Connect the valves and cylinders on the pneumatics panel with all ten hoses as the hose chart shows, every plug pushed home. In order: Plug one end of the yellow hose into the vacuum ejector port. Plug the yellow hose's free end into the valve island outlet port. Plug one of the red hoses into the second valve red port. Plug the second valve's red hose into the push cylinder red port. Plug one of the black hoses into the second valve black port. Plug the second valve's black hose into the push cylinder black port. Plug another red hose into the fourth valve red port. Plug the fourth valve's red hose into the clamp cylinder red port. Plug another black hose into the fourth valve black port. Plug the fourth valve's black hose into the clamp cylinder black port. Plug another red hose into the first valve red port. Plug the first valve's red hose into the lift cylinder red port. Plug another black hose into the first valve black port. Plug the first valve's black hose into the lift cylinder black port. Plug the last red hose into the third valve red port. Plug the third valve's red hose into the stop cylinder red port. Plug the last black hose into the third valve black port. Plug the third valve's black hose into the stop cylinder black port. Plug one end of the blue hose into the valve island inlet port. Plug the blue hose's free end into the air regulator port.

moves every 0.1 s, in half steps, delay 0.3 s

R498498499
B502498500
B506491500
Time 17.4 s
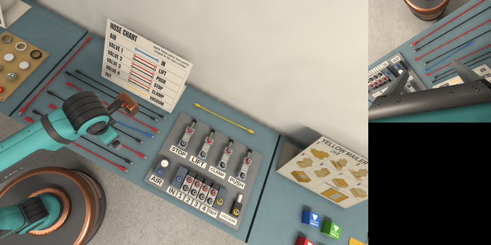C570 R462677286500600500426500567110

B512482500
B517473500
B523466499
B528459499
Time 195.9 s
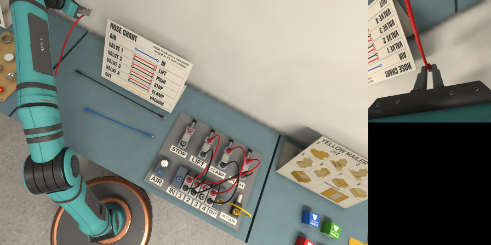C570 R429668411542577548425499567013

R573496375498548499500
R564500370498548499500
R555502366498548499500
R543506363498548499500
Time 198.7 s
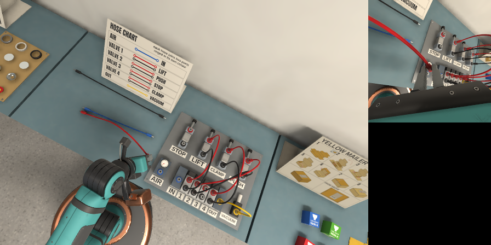C570 R499692270546580538585448505013

R528514459524514516500
R528512459524514516500
R530514461524512516500
R532512462524512516500
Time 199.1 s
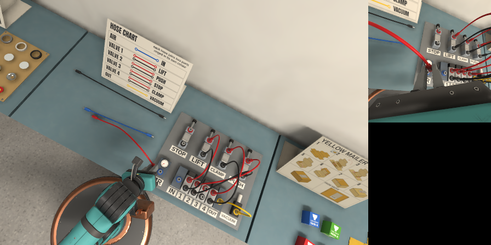C570 R506695260541576550591460486013

R532514462522512518500
R532514460522512518500
R534512461522510518500
R539512460522510518500
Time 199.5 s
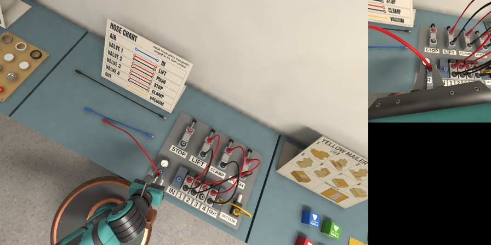C570 R511698253537572559593474473013

R551514456518508516500
R561514451514506515500
R566514446514506515500
R581514439511506512500
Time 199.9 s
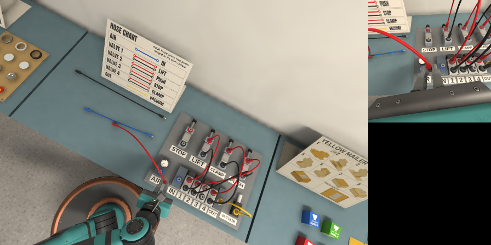C570 R517700247534568566593487466013

R603514431
R618514425
R617514427
R602512445
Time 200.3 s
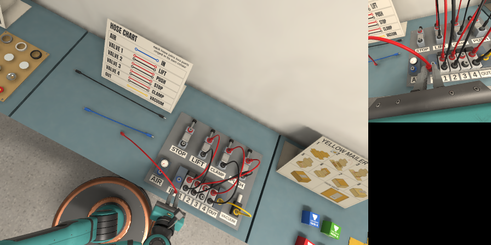C570 R529702237530564570592499461013

R586510470
R568510510
R553508549
R544514578
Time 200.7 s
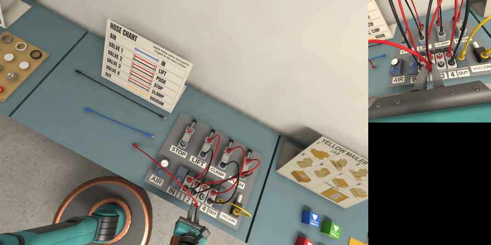C570 R550705224530564571592501461013

R536520588
R527530572
R515536545
R506530521
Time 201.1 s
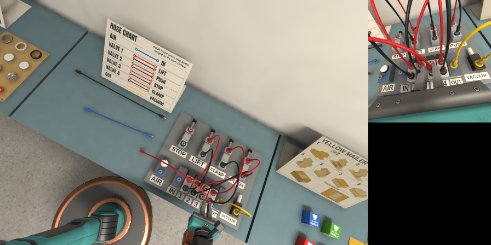C570 R561707231530565570592501461013

hold
hold
hold
hold
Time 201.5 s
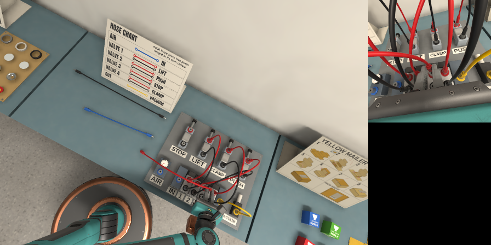C570 R565714241530564571592500461013

hold
R496500499
R496500501
hold
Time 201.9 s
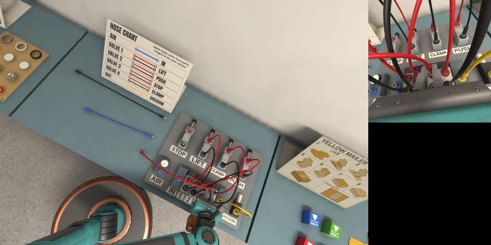C570 R565714241530564570592500461013

hold
hold
hold
hold
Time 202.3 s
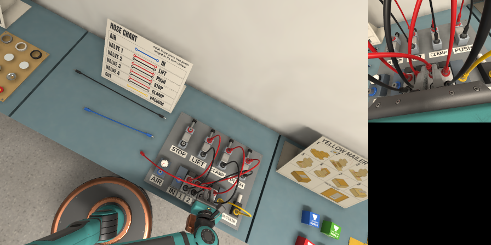C570 R565715242530564570592500461013

hold
R498510499
R499520497501500498500
R499528497
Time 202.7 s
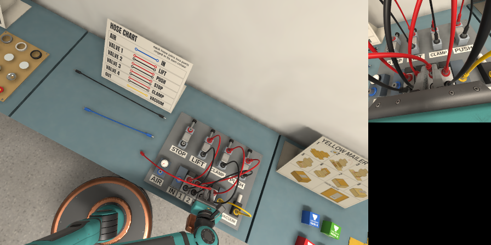C570 R565715242530564570592500461013

R499524497
R498518499
R498512499
R498508499500500500500
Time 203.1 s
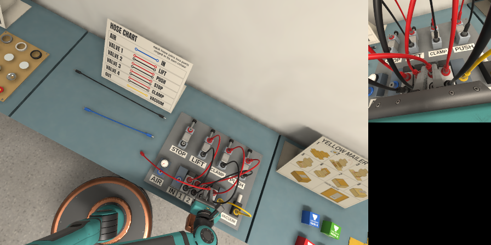C570 R565719241530564571592500461013

hold
hold
hold
hold
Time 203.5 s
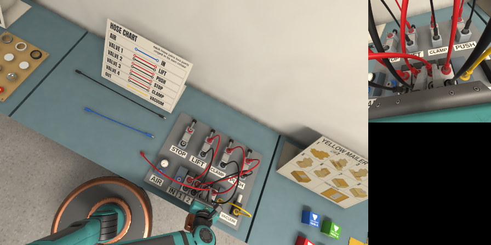C570 R565721241531563571592500461013

R498506499497500501500
R500514500
R499520502495500503500
R499524502
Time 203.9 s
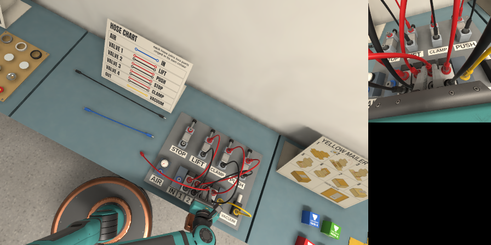C570 R565721241530563571592500461013

hold
hold
hold
hold
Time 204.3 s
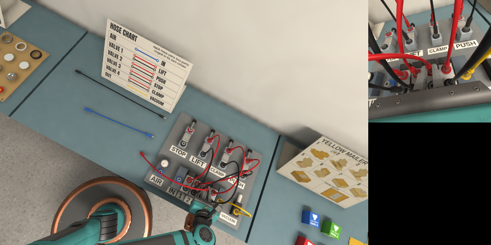C570 R565722241530564570592500461013

R498504499497500501500
R498496499500500500500
R498492499
hold
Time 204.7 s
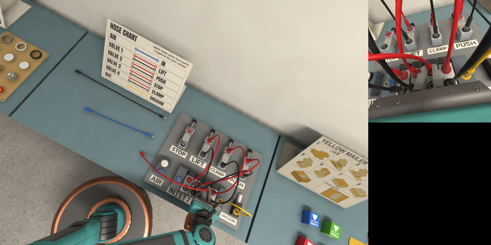C570 R565722241530564571592500461013

hold
R498492499503500499500
R498494499503500499513
R498498499
R493490489
